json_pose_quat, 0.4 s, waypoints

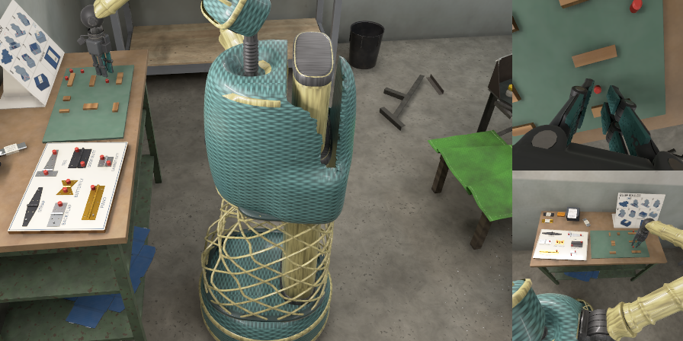R 684 -495 70, 0 0 -100, -39 -92 0, 24. Base. Camera -41 1354 1208, 4 -74 -67, -100 -5 0
{"arm": {"position": [0.684, -0.495, 0.070], "rotation": [0.001, -0.980, 0.199, 0.003], "gripper": 0.024}, "base": [0.000, 0.000, 0.000]}

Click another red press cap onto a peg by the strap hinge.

{"arm": {"position": [0.684, -0.495, 0.065], "rotation": [0.000, -0.979, 0.206, 0.003]}}
